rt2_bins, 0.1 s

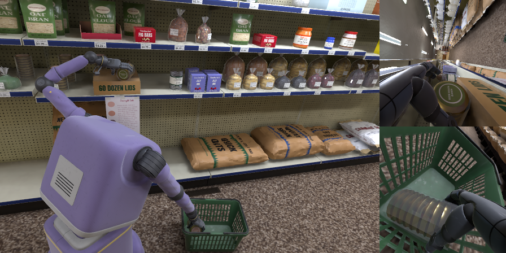R 559 -306 162, -13 21 -97, 61 -75 -25, 83, tips 16 -6 106, 26 93 106, 7 93 106. L 523 353 1082, 73 14 -67, -48 81 -35, 83, tips 17 24 96, 26 -105 98, 7 -105 98. Camera -426 -884 1539, 72 51 -47, 62 -78 9

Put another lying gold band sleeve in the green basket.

0 128 128 128 128 128 128 42 129 125 128 128 130 128 128 129 128 134 131 125 128 128 128 0 128 128 128 128 128 128 128 128 128
